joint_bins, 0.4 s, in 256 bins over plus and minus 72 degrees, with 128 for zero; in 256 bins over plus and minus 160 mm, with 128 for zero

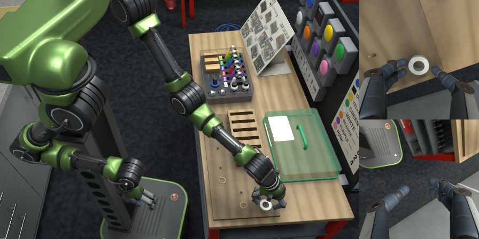R joints 3 -50 138 0 -108 0, 171 -226 957, 35 -2 -94, 94 -4 35, 40, tips 0 -29 145, 12 28 146, -12 28 146. L joints -33 33 46 -16 -43 -154, 619 -105 892, -3 1 -100, 97 -26 -3, 50, tips 0 34 146, 12 -33 147, -12 -33 146. Torso joints 769. Base. Camera 468 -673 2077, -18 60 -78, 98 21 -6

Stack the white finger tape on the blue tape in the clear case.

128 128 128 128 128 128 80 128 128 128 128 128 128 128 128 128 128 129 124 127 131 129 75 128 124 128 128 132 128 128 132 128 128 128 128 128
